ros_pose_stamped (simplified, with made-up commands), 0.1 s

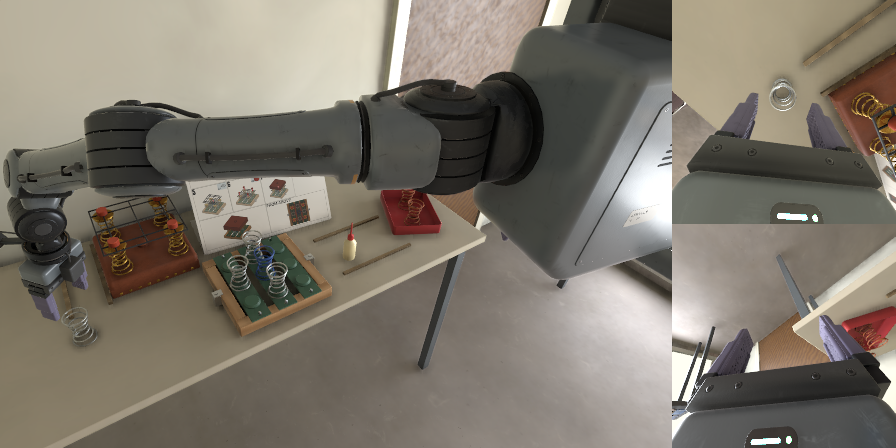R 251 -244 109, 35 0 -94, 33 94 12, 94. L 372 776 125, 8 11 -99, 83 -56 1, 69. Base. Camera -319 528 773, 71 -32 -62, -37 -93 5
right_pose: {position: {x: 0.2513, y: -0.2435, z: 0.1093}, orientation: {x: 0.174, y: 0.969, z: 0.032, w: 0.173}}
right_gripper: {position: 0.0940}
left_pose: {position: {x: 0.3720, y: 0.7760, z: 0.1247}, orientation: {x: -0.880, y: -0.470, z: -0.064, w: 0.031}}
left_gripper: {position: 0.0694}
base: {forward: 0.0000, left: 0.0000, turn_left: 0.000}

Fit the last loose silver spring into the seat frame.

right_pose: {position: {x: 0.2510, y: -0.2439, z: 0.1094}, orientation: {x: 0.174, y: 0.969, z: 0.032, w: 0.172}}
left_pose: {position: {x: 0.3728, y: 0.7820, z: 0.1237}, orientation: {x: -0.879, y: -0.471, z: -0.064, w: 0.033}}
base: {forward: 0.0002, left: 0.0001, turn_left: 0.000}
